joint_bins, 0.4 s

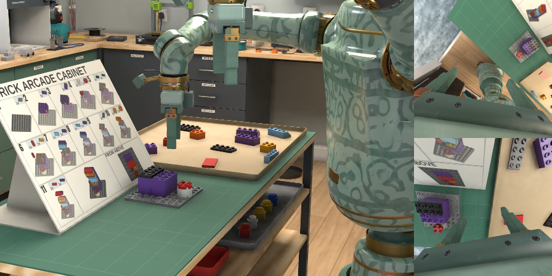R joints 105 35 -101 101 -117 98 48, 497 -151 90, 0 0 -100, -22 -98 0, 78. L joints 142 44 -110 104 160 -116 94, 446 217 306, 0 0 -100, 0 -100 0, 110. Torso joints 290. Base. Camera 664 1408 499, -15 -96 -25, -99 15 1

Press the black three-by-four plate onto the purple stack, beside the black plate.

138 185 114 164 126 122 63 180 128 128 128 128 128 128 128 255 128 128 128 128
